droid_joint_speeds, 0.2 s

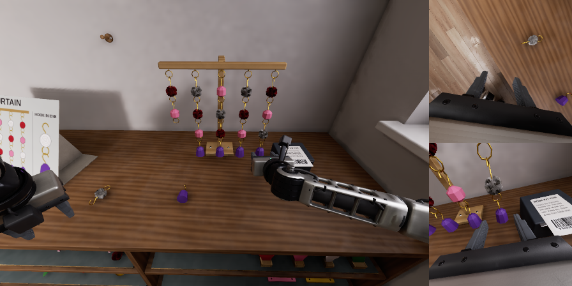R joints 22 60 -45 122 -12 -70 -98, 505 -326 875, 88 -30 -36, -32 -95 2, 56. L joints 66 56 -62 124 67 -103 -93, 412 239 914, 25 12 -96, 45 -89 1, 56. Torso joints 359. Base. Head -18 35. Camera 124 -27 1249, 78 -25 -58, -31 -95 0

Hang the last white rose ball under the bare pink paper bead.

[0.18, 0.35, 0.16, 0.82, 1.30, -0.53, -0.43, 0.49, 0.31, -0.39, -0.41, -0.74, 0.08, -0.12, 1.13, 0.49, -0.001, 0.000, 0.000, 0.00, 0.00, 0.00]
